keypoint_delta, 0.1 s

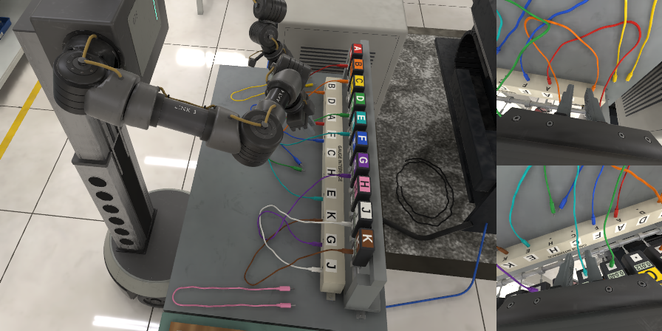R 195 993 873, 50 87 7, 12 -14 98, 22. L 155 1048 1138, 49 87 -9, 18 0 98, 22. Base. Camera 1178, 0 81 59, 100 -1 0

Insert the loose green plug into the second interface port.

R481509444500499495500501495 L492504443500500496497500497 B500500500
